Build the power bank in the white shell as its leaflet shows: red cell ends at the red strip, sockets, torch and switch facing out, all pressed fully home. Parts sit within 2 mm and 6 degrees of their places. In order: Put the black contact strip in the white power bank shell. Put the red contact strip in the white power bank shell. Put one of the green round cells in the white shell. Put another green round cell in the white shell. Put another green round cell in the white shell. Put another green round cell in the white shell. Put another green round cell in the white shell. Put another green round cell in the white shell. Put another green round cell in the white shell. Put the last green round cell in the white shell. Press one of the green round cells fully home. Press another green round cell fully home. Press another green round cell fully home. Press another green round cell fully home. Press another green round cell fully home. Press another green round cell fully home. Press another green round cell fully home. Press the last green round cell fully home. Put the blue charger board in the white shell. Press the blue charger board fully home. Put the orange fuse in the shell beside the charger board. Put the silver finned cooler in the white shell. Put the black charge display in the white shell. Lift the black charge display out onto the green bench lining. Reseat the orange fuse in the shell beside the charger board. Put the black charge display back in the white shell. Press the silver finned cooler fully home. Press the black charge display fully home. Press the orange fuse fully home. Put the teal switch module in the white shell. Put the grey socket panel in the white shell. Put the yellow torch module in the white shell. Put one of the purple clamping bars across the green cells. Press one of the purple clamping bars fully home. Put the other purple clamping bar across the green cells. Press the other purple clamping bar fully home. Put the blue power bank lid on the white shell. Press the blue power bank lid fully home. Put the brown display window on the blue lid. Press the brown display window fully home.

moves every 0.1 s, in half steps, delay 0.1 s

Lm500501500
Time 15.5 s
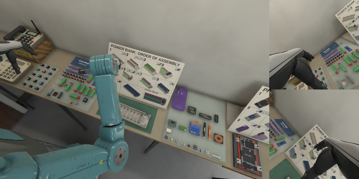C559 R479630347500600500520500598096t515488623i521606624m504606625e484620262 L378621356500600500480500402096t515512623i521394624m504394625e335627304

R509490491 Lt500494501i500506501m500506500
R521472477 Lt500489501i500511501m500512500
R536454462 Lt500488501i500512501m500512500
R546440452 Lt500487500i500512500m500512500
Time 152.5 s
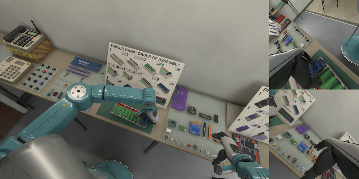C559 R593654270500600500533500594096t515488623i521606624m504606625e587653192 L521684312462591514416459537014t517474607i517434608m506455564e450624313

L501516502
L500512500t500498499i501504499
L500506500t500499500i500501500
Lt500501500i500499500
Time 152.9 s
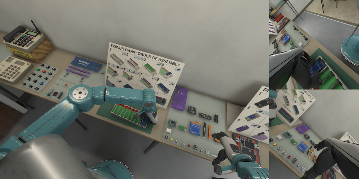C559 R593654270500600500533500594096t515488623i521606624m504606625e587653192 L521687312462591514417459538014t517474607i517434608m506455564e450625313

Lt500502500i500498500
Lt500503500i500497500
Lt499504500i499495500m500501504
Lm500500506
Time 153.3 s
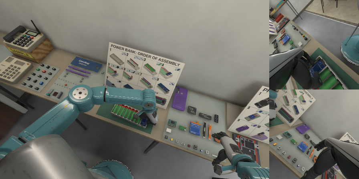C559 R593654270500600500533500594096t515488623i521606624m504606625e587653192 L521687312462591514417459538018t517476607i517432608m506455565e450625313

Lm500500506
Lm500500506
hold
Li500500499
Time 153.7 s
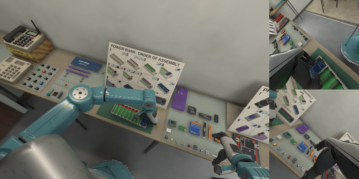C559 R593654270500600500533500594096t515488623i521606624m504606625e587653192 L521687312462591514417459538021t516478607i517428608m506456573e450625313

hold
hold
L500484500500498500500
L498468501498496496500
L496464502494490485500
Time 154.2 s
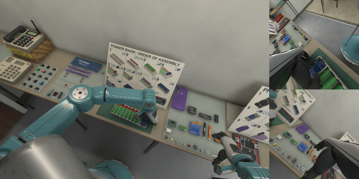C559 R594654270500600500533500594096t515488623i521606624m504606625e587653192 L521684312462592514416460537021t516478607i517428607m506456574e449624314

L496472502492480473500
L493480504490472462500
L493484504489468456500e408514537
L494486501492472461500
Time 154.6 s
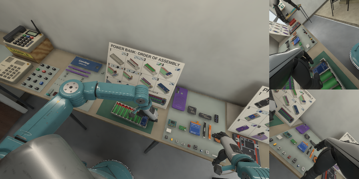C559 R594654270500600500533500594096t515488623i521606624m504606625e587653192 L521679312482598504405482524021t516478607i517428607m506456574e433625321

L496490500495480471500
L497496499498490483500
hold
hold
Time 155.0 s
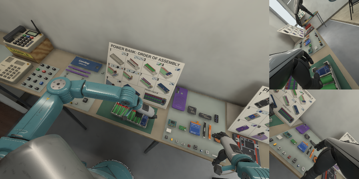C559 R593654270500600500533500594096t515488623i521606624m504606625e587653192 L521677312500600500401500512021t516478607i517428607m506456574e425627323

hold
Lt501500501i500498503
Lt501505508i498492511
Lt503517516i498480517
Lt499527515i499474513
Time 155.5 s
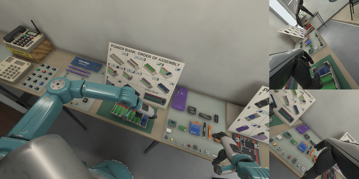C559 R593654270500600500533500594096t515488623i521606624m504606625e587653192 L521677312500600500401500512027t517481612i515422615m506456574e426627323

Lt500527508i501479505
Lt498518501
Lt498508499i500494499
Lt498503499
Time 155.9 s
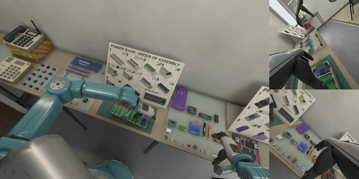C559 R593654270500600500533500594096t515488623i521606624m504606625e587653192 L521677312500600500401500512070t516511623i515396624m506456574e426627323

hold
hold
L497500495498486501500
L492500486499464503500
L486502478501446502500
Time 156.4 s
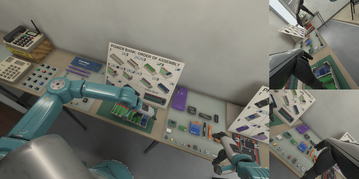C559 R593654270500600500533500594096t515488623i521606624m504606625e587653192 L521677311499600499400500505072t515512623i515394624m506456574e425626323

L482502471501432502500
L483502468499426503500
L483504468497424504500
L483504468497422504500
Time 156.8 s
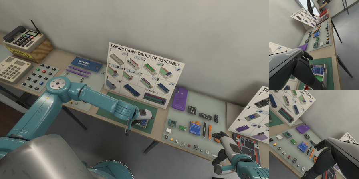C559 R593654270500600500533500594096t515488623i521606624m504606625e587653192 L517678305498600499410498457072t515512623i515394624m506456574e428627322

L481502469497424504500e552504483
L487508475499440503500
L491516484499462503500
L495524491498480501500
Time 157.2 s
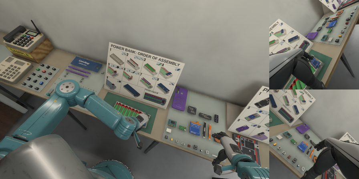C559 R594654269500600500533500594096t515488623i521606624m504606625e587653192 L514679299498600497441496420072t515512623i515394624m506456574e437629319

L496528497
L500524500
L500520500
L500516500
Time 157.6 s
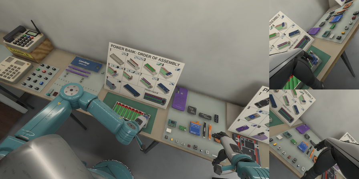C559 R593654270500600500533500594096t515488623i521606624m504606625e587653192 L513685299498600496445495416072t515512623i515394623m506456574e438632318

L500514500
L500518500i501501500
L498524501
L498524501i502501501
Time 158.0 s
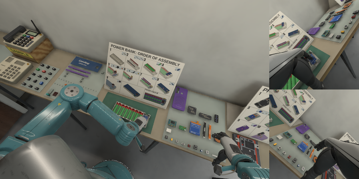C559 R593654269500600500533500594096t515488623i521606624m504606625e587653192 L513685299499600498445498416073t515512623i514393623m506456574e438633318

Li503502501
hold
hold
Li504503501
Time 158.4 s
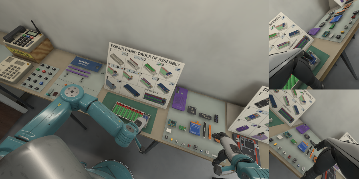C559 R593654269500600500533500594096t515488623i521606624m504606625e587653192 L513686299501600499445500416073t515513623i514393623m506456574e438633318

Li504503502
hold
hold
L498498501i504504501
L498478501e502478504
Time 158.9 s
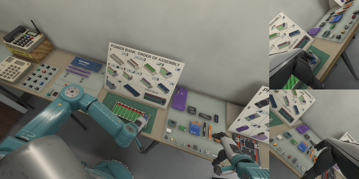C559 R593654269500600500533500594096t515488623i521606624m504606625e587653192 L513686299500600499445499416073t515512623i515393623m506456574e438633318

L496460502494500506500
L489452506496498502500t500497501i499508502
L469462519497494499500t500492502i497512502
L449476532497490499500t500489501i497516501
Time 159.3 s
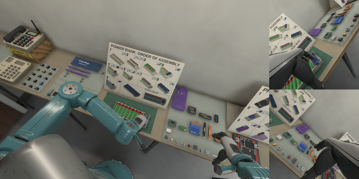C559 R594654269500600500533500594096t515488623i521606624m504606625e587653192 L511678300498600496446496416068t515511623i517401625m506456574e435628320

L427482545498486496500t500489501
L409482554499482494500t500490499i500508499e399490524
L398482560499478494500t500490500i500510500e384490518
L397482561499478494500t500489500i500511500e381490508
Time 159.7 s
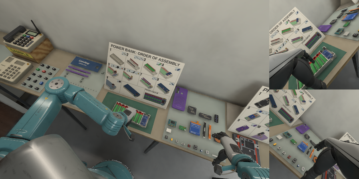C559 R593654270500600500533500594096t515488623i521606624m504606625e587653192 L495674310503600495456497410046t515497624i515416625m506456574e414626325

L397484561500480496500t500488500i500512500e380492497
L397486561500480496500t500489500i500513500e379490487
L397488561500478496500t500490500i500513500e377492476
L398492560502478495500t500491500i500506500e383492466
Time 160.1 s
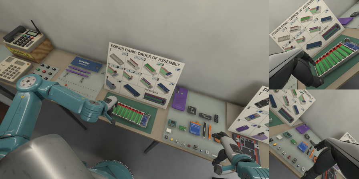C559 R593654270500600500533500594096t515488623i521606624m504606625e587653192 L470670325509600496473498404023t515482625i515433626m506456574e388625322

L398494560501480493500t500490500i500506500
L398496563501480493500t500489500
L397500561502478495500t500499499i500504499
L397502561502478495500t500495499i501507498m500500499
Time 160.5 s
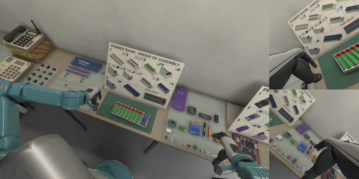C559 R593654270500600500533500594096t515488623i521606624m504606625e587653192 L451669336514599498486500401010t515472625i515438626m506456574e364624310

L397504561502478495500t500496500i500500499m500500501
L397508561502480495500t500496500i500498500
L397510561503480494500t500497500
L397512561503478494500i500502500m500500499
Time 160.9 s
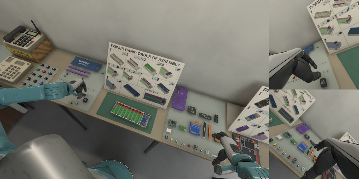C559 R593654269500600500533500594096t515488623i521606624m504606625e587653192 L428670349518598502501501400006t515469624i516440625m506456575e349622296

L397516561503478494500t501496499i501506499m500500497
L398518560504480495500
L398518559504480495500t500499500i500499500m500500501
L403516556504480495500t499501501i499495501
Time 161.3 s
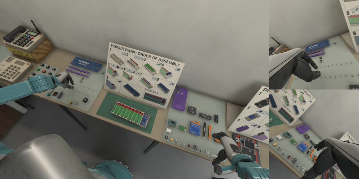C559 R593654270500600500533500594096t515488623i521606624m504606625e587653192 L404674364522597508519503402000t516465623i517444624m506456572e343621287

L420514546503484496500
L441510534503488496500
L469506519502492499500
hold
